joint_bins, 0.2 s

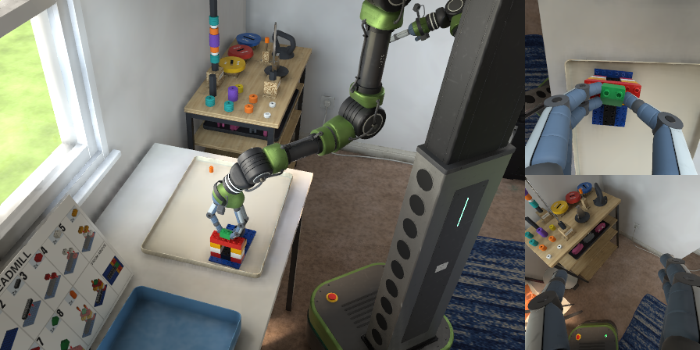R joints 25 -10 126 55 -92 62, 512 -272 362, 72 1 -69, 1 -100 0, 126, tips 0 -75 146, 12 74 147, -12 74 147. L joints 94 -7 95 27 -56 120, 77 626 120, -14 10 -98, 69 72 -2, 25, tips 0 21 144, 12 -21 147, -12 -21 146. Torso joints 829. Base. Camera -880 1024 1166, 69 -36 -63, -44 -90 4

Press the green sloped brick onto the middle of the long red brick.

128 128 128 128 128 128 255 128 128 128 128 128 128 128 128 128 126 129 127 124 128 133 21 128 128 128 128 128 128 128 128 128 128 128 128 128
